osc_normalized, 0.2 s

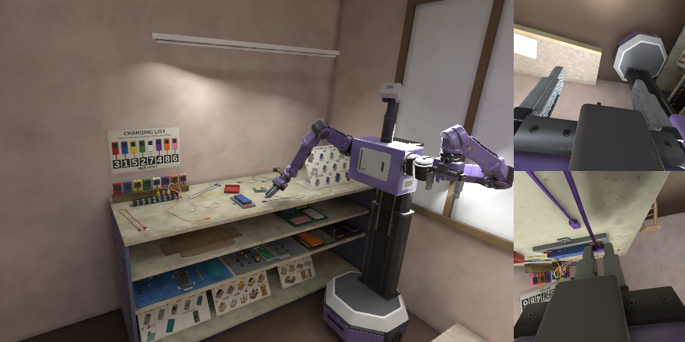R 534 -397 59, 77 -5 -64, 6 100 0, 15. L 308 463 349, 0 0 -100, 0 -100 0, 94. Base. Camera 1499 1035 753, -50 -81 -30, -86 51 4

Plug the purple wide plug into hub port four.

[-0.037, -0.005, 0.240, 0.025, -0.011, -0.002, 1.00, 0.000, 0.000, 0.000, 0.000, 0.000, 0.000, -1.00, 0.000, 0.000, 0.000]
